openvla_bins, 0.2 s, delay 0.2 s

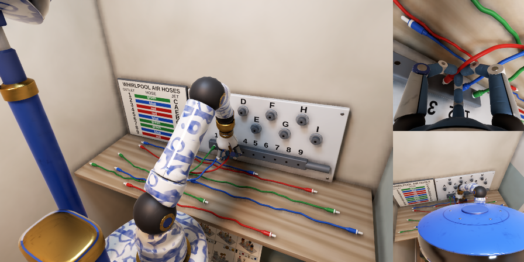R 145 121 1181, 14 74 66, -93 -14 34, 7, tips 0 -11 133, 8 8 132, -10 5 133. Base. Camera 1655, -7 -86 -50

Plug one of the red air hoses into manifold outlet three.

131 125 133 128 128 128 12 128 134 122 121 124 119 136 124 118 128 128 128
